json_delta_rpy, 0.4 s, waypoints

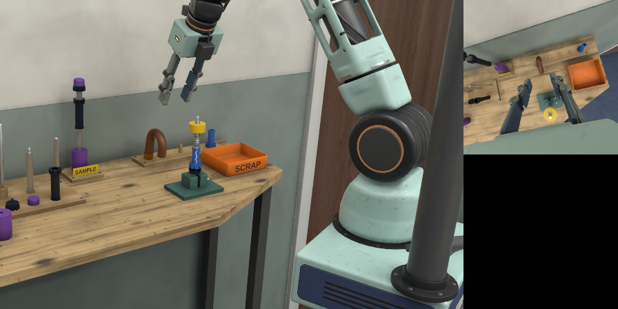R 608 -263 204, 39 -15 -91, -36 -93 0, 48. Camera -251 1000 624, 46 -82 -34, -86 -51 7

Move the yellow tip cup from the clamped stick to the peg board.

{"arm": {"position": {"x": -75.6, "y": 28.3, "z": -8.2}, "rotation": {"roll": -0.2, "pitch": -0.3, "yaw": 0.1}}}
